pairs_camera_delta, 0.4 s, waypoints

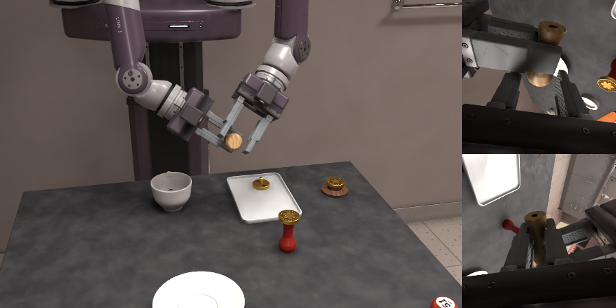R 1 -26 1035, 83 53 16, 54 -84 -1, 21. L 9 -28 996, -49 84 -23, 83 53 16, 46. Camera 610, 0 -90 -44

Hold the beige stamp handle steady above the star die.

R: position x=+0 y=+0 z=+0 rotation rx=+0.0 ry=+0.1 rz=+0.0 grip=-21 | L: position x=+3 y=-5 z=+1 rotation rx=-0.1 ry=+0.0 rz=+0.0 grip=+9
